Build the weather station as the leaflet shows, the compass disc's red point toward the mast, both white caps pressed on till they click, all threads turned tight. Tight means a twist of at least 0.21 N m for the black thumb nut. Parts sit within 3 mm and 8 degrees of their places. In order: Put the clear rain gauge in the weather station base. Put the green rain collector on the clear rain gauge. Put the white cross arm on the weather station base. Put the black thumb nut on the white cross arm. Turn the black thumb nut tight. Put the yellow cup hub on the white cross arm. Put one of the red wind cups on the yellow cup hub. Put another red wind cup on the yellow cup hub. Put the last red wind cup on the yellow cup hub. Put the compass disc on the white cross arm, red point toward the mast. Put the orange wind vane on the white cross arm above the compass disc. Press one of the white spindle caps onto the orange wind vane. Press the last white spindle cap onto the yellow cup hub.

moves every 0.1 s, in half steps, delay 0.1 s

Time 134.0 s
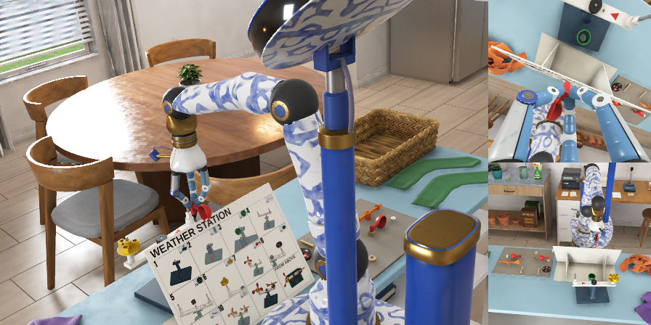C526 R447679578501600497581501558005t500483647i506503646m494503647e511605531

R375482511500542502500i489491492m512490491
R373498509500542502500
R383532510502542502500
R399564509502544502500
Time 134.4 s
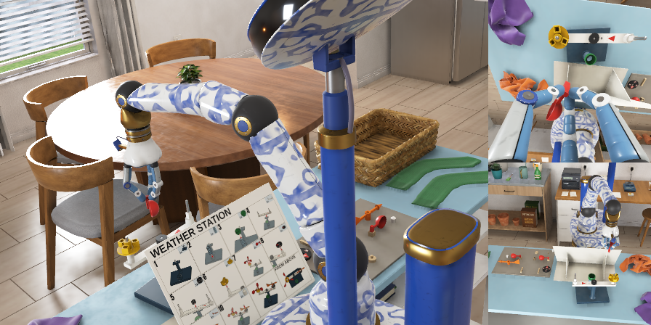C526 R421674580500600496596501529005t500482647i506503646m494503646e491616541

R430590506500542502500
R460600506500536504500
R482582503502528504500e492510508
R494556502502520502500
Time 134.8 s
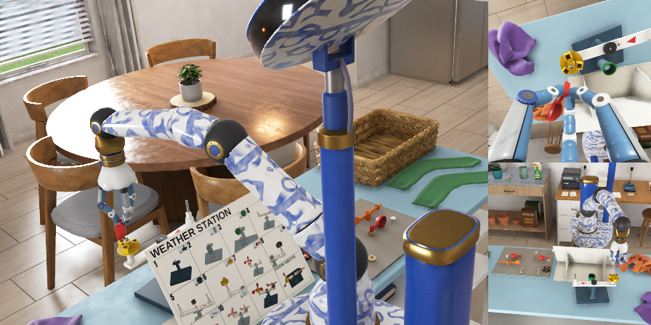C526 R405692581498600496600502499005t500482647i506503646m494503646e477628544

R498528502
hold
hold
hold
